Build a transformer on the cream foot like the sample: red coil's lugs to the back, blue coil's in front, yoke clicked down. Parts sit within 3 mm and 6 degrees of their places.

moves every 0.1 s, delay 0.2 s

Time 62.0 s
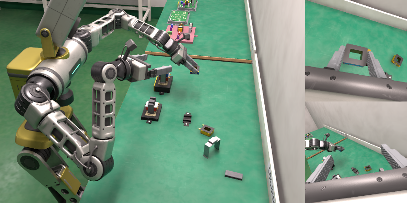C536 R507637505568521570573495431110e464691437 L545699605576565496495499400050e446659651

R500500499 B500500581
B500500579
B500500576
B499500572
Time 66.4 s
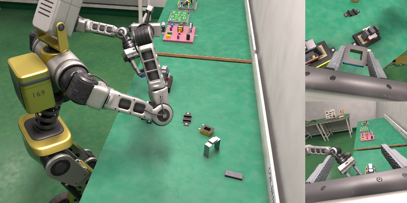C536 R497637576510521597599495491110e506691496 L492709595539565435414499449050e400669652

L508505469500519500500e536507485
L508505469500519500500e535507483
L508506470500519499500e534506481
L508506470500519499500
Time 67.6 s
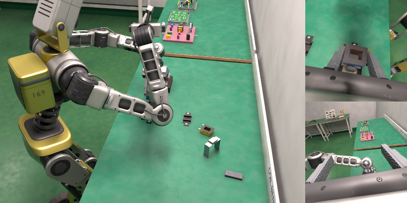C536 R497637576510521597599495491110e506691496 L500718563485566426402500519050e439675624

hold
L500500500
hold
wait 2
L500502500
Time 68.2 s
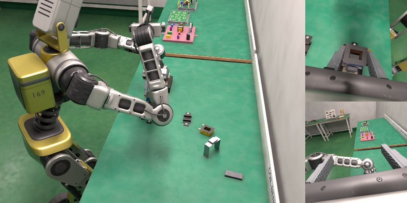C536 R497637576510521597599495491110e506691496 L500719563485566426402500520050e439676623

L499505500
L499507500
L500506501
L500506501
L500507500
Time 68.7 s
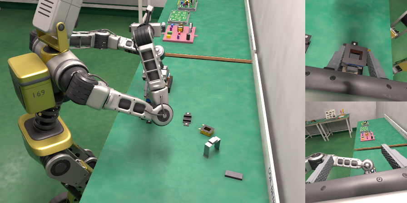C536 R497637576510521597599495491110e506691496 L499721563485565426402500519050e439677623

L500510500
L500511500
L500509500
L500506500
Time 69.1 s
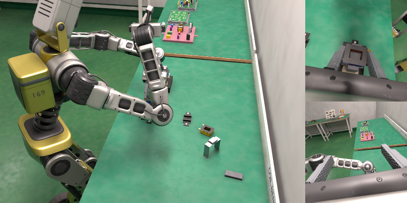C536 R497637576510521597599495491110e506691496 L499725563485565426402500519050e439679622

hold
hold
hold
R510511487498501500500 L500501501500500499513
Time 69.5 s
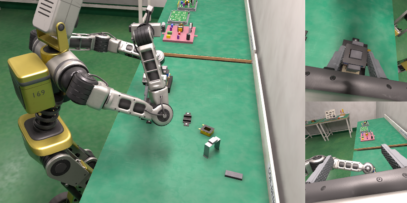C536 R497637576510521597599495491110e506691496 L499727563485565426402500519050e439679622

R520522473496502501500 L500498501500500499515
R526528465494502501500 L497485504500499500500
R527530463493502501497e488517460 L493470510500496500503
R527532462492503501500e485517461 L485465522501493500500
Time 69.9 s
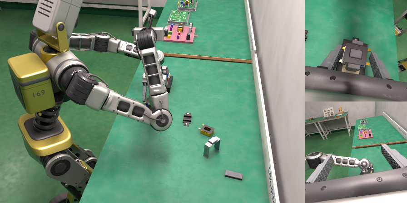C536 R504645566511526596599496489110e504696484 L499724563486566426402500519065e438678624

R528533462492503501500e483515462 L478468531501491500504
R528533462492503501500e482513465 L474473536500490500500
R528532462492503502500e482511469 L473476538500490500503
R528532462492503502500 L472479540500491501500
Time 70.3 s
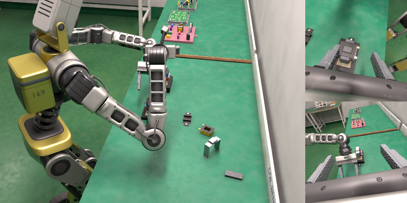C536 R516659549515537592599496486107e496703468 L491711576496567425400501506072e424672639

R529532462493503501497 L472481540500491501503e454485525
R529532462493503501500 L471483541501490500500e453486521
R528532462492503502500 L470484541501490500503
R527532462492503502500 L470485541500491501500
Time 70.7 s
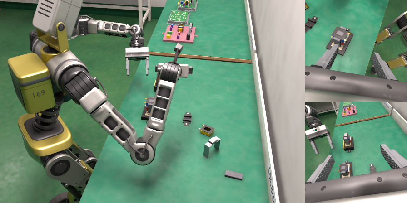C536 R528673532517546587598497482104e488707457 L479702593507567426400501491078e404666651

R528533461492503502497 L471486541500491501504
R528533461492503502500e491500488 L471486542501490500500
R528532462492503502500e494498491 L471487542501490500503
R528532462492503502500e496496490 L471488542500490501500
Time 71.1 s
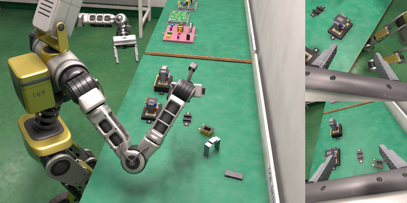C536 R539687515519557580598498479101e482707450 L466696612518568429403501476085e384663655

R528533462492503502500 L470488542500490501503
R528533462493503502500 L470488543501491501500
R527532462493503502497 L470489543501491500504
R528533462492503502500 L470490543501490500500
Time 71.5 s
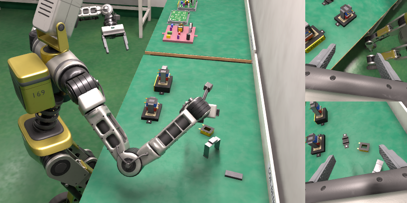C536 R550700500520564574597498476101e481705446 L455691628527568432407500463091e367660654

R528533462492503502500e507489496 L470490542501490501500
R527533462492503502500e510489499 L473491539500491501500
R527533463493503503500e513487501 L477493534500492500500
R528534463493503503500e516484504 L486496520
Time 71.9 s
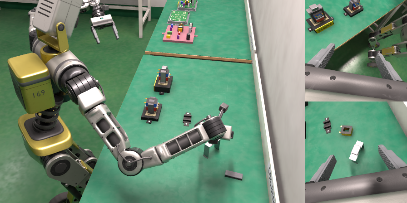C536 R563716481520574565596499472098e484700444 L441686649538569438414500448095e356659651

R527534465492503502497e519483508 L496498506501499501503
R522531472493503502500 L501500500
R516525480495502501500 L501500500500500500500
R509514489497501500500
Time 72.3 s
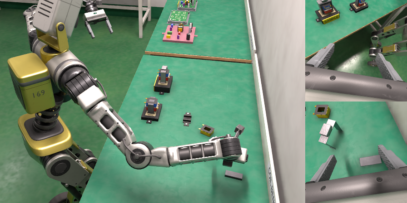C536 R572729468519580557595500468095e492693447 L437685654540570440417500445098e354658651

hold
hold
hold
hold
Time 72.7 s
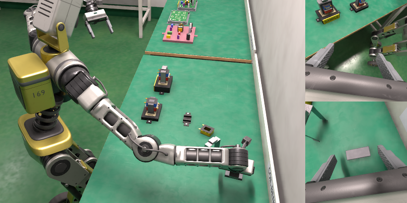C536 R575734463519582554595500467095e494691448 L437685654540569440417500445098e354658651

hold
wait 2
R502509504
R503517506500501500500
R503518505 L501501500
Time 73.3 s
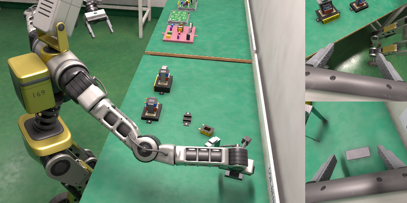C536 R576736465519582554594500467095e495691449 L437685654540569440417500445098e354658651

R501514502
R500508501 L500500500
hold
hold
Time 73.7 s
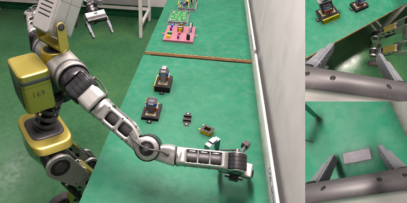C536 R576741466519582554594500466095e495693451 L437685654540569440417500445098e354658651

hold
hold
R500500500500500500461
hold
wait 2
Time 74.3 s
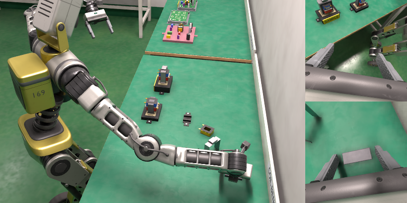C536 R576741465520582554594500466064e495693451 L437685654540569440417500445098e354658651

R500499500
R500493501500501500500
R500486501500502500500
R498475503500505500500
R495467507500509500500e486507486
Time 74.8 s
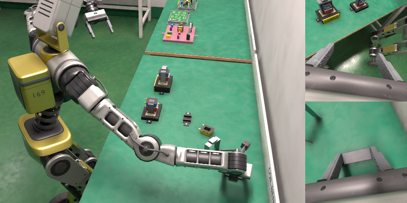C536 R576739466520582554594500465064e494693450 L438685654540569440417500445098e354658651

R490461515500512500500e481510485
R484460523501514500500e480511486
R478464530501515500500e480512489
R474470534501515500500e483514494
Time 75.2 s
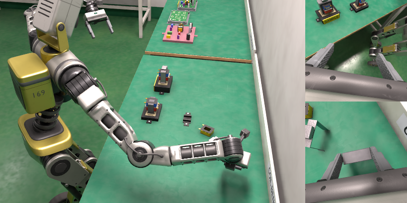C536 R572723472529582549586499449064e487696444 L437685654540569440417500445098e354658651

R472476537501515500500e486514499
R471481539501515501500e490513503
R470486541500515501500e494512506
R469490541500515500500e497511509
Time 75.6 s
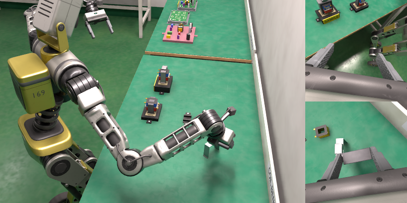C536 R561712487540582541572500431064e480702443 L437685654540569440417500445098e354658651

R469492541501515500500e500511512
R469494541501515500500e505509516
R469496541501515500500e510503514
R468498541501515501500e517492510
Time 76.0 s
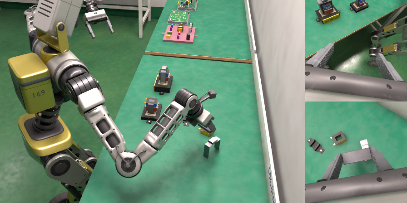C536 R549709503547582533557500418064e480707448 L437685654540569440417500445098e354658651

R468500541500515501500e523486512
R468502540500515501500e527487522
R468504540501515501500e527492533
R468505539501515501500e525496542
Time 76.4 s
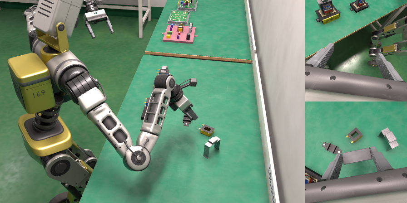C536 R536708521554582521537499407064e490703454 L437685654540569440417500445098e354658651

R471504535500513500500e523492541
R475504531500511500500e526477533
R477505528501510501500e530460528
R476507528501511501500e530453532
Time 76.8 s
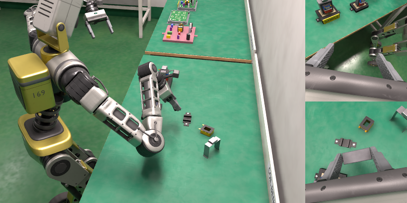C536 R522710539557582508515500401064e501697471 L437685654540569440417500445098e354658651

R475508530500512501500e524454543
R473509533500513501500e515460554
R470511535500514501500e506466561
R471513533500514501500e497478558
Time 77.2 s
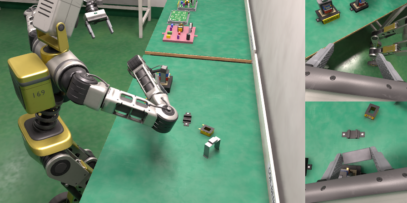C536 R513712550558582500500500400064e511679489 L437685654540569440417500445098e354658651

R477514528500512500500e491490548
R485512518500508500500e492496530
R493508508e497496512
R498504502e501496501
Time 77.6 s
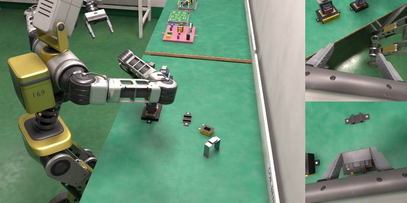C536 R502719564557582488480499402064e509672510 L437685654540569440417500445098e354658651

hold
hold
hold
R499501498
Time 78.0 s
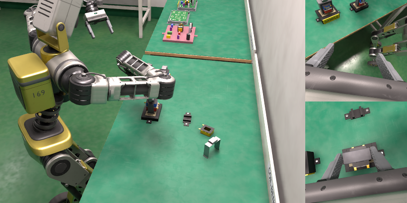C536 R501720565556582488480500402064e509671511 L437685654540569440417500445098e354658651

R499503496e502494498
R499504497500499500500e502491499
R500504499e501494500
R500505500e501495500
R500505500e500495502
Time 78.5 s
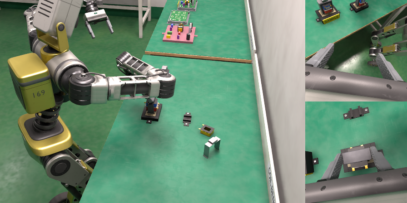C536 R501721564556582489480500402064e510669510 L437685654540569440417500445098e354658651

R499504500e500494502
R500503500e500494502
Re500497501
R500501500
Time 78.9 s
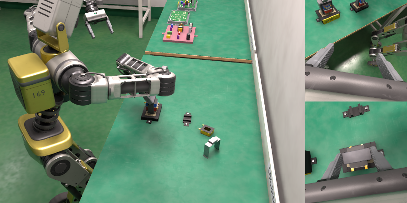C536 R501723564556582489480500402064e510667511 L437685654540569440417500445098e354658651

hold
hold
R500501500500500500514
hold
hold
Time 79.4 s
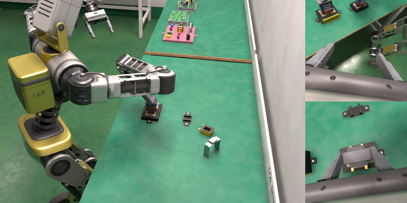C536 R501723564556582489480500402076e510667511 L437685654540569440417500445098e354658651

hold
R504494496500499500500e503489495
R510483489500496500500e507470486
R518478479500492499496e509457472
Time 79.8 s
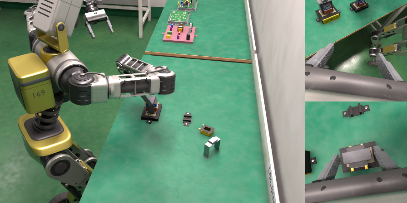C536 R501723564556582489481500402078e510665510 L437685654540569440417500445098e354658651

R527482469500488498500e510462453
R532489462500486497497e508476439
R534493460500485497500e503488431
R534495461500485497497e497495425
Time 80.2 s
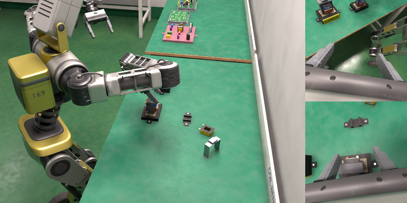C536 R510715553559580497495500400071e514650492 L437685654540569440417500445098e354658651

R534496461500485497500e488499425
R533498461500485497496e480504423
R534498461501485497500e470510424
R534499460501485497500e462514429
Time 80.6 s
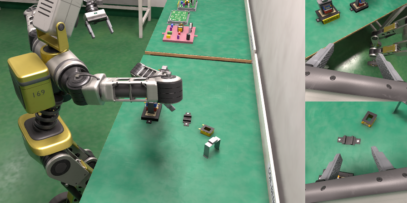C536 R525714536562578511518500402064e508650459 L437685654540569440417500445098e354658651

R534500460500485497500e458517438
R534501460501485497494e456518449
R534503461501485497500
R533504461501484498497
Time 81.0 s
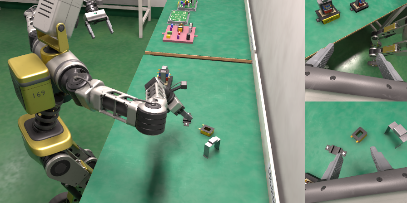C536 R539713518561575526539500408058e490656432 L437685654540569440417500445098e354658651

R533505462501484498500
R530507466502486497500
R525509474501488497500
R516507484500492498500
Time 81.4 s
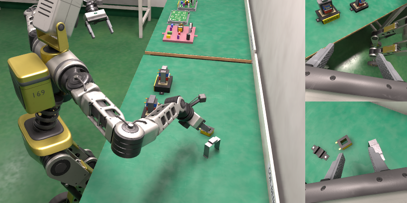C536 R554716500555572543561501421055e478661423 L437685654540569440417500445098e354658651

R507503494500496499500
R501501499
hold
hold
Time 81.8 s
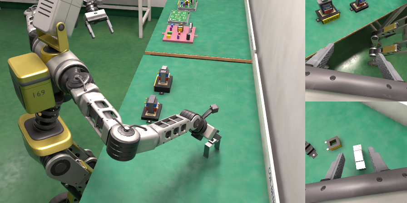C536 R559718495553571547567500426055e477661423 L437685654540569440417500445098e354658651

hold
R503509502
R506517504500501500500
R505518503
R502514502
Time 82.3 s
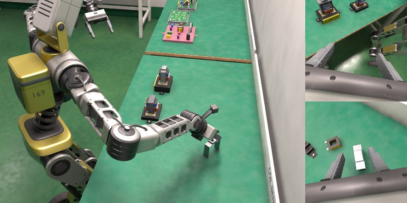C536 R559720496552571547567500425055e480661424 L437685654540569440417500445098e354658651

R501508500
hold
hold
hold
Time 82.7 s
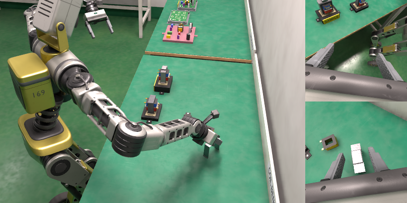C536 R561725497553571547566500425055e482660426 L437685654540569440417500445098e354658651

R499500500500500500460
R499500500500500500460
R500500500500500500468
hold
R498495503500499500500
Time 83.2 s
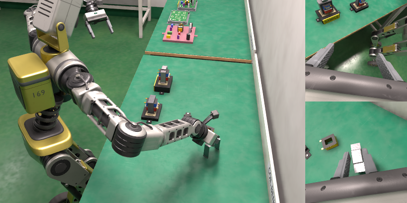C536 R560725497553571547566500425023e482660425 L437685654540569440417500445098e354658651

R492486509500497500500
R484479518500495500500
R475476528500492500500
R469477534500490500500
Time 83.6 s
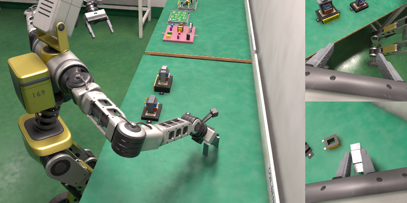C536 R558721499551571548568500427023e480660425 L438685654540569440417500445098e354658651

R466480536500489500500
R465483537500489500500
R465484538500489500500
R465485538500489500500
